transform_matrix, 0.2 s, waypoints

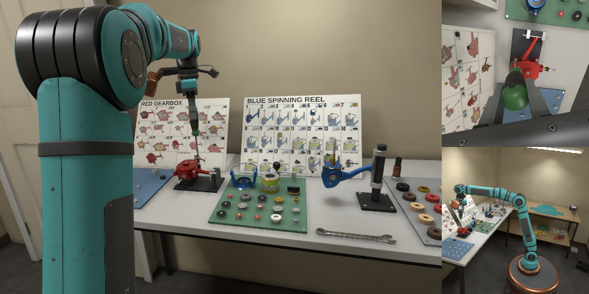R 798 159 240, 1 0 -100, -93 -37 -1, 31. Base. Camera -18 -216 430, 89 31 -33, 31 -95 -7
matrix: 0.372 -0.928 0.009 0.798 -0.928 -0.372 0.000 0.159 0.004 -0.009 -1.000 0.240; gripper: 0.031
base: 0.000 0.000 0.000

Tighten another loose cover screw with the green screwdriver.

matrix: 0.842 -0.540 0.004 0.800 -0.540 -0.842 -0.004 0.160 0.006 0.001 -1.000 0.240; gripper: 0.000
